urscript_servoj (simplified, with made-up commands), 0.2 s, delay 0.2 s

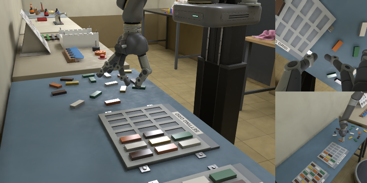R joints -8 40 14 120 -31 27 93, 488 156 102, 1 0 -100, 52 -86 1, 21, tips 0 -24 176, 30 125 157, 0 21 178, -30 125 157. Torso joints 916. Base. Camera 900 965 419, -44 -82 -37, -88 47 0
servoj([-0.1402, 0.6913, 0.2425, 2.0905, -0.5380, 0.4639, 1.6274])
rq_move(220)
set_thumb([0.000, -0.024, 0.176])
set_index([0.030, 0.125, 0.157])
set_middle([0.000, 0.021, 0.178])
set_ring([-0.030, 0.125, 0.157])
set_torso([0.916])
set_base([0.000, 0.000, 0.0000])

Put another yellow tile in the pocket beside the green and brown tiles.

servoj([0.0411, 0.6684, 0.2332, 2.2113, -0.6277, 0.3651, 1.3632])
rq_move(219)
set_middle([0.000, 0.021, 0.179])
set_ring([-0.030, 0.124, 0.157])
set_base([0.000, 0.000, -0.0004])
